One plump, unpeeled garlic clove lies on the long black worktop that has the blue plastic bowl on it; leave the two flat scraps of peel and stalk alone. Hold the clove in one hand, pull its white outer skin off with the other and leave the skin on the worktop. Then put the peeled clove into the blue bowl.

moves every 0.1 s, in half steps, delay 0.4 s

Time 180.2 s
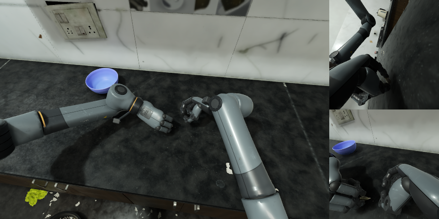C553 R520636345437576482492517598002t517533608i525559609m506544575r487540567e555603240 L503642336560577521437529572002t517466623i525440625m506456575r487460566e399584292

R512492507 L506500501482502531500
R512492507 L506502501484502532500t503502500
R512492507 L506502501485502531500
R513492505 L506502501483502530500
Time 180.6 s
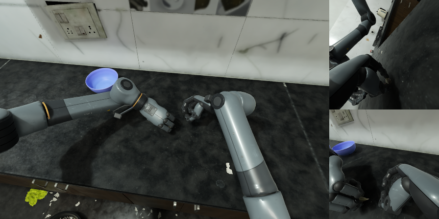C553 R522635346437576482492517598002t517533608i525559609m506544575r487540567e556603241 L504641336547587514433525570003t516468624i525440625m506456575r487460566e405578296

R511492504 L506502501483502530500
R509494505 L504502500487500523500t502501501
R505496503 L503500499492500514500t501501501
hold
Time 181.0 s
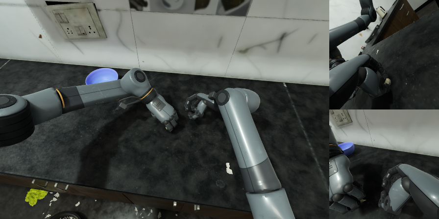C553 R524633347437576482492517598002t517533608i525559609m506544575r487540567e557601242 L504642336525597502429517569004t517468623i525440625m506456575r487460566e418572299

Lt500499500
L500500500t499499500
Lt499499500
Lt499499500
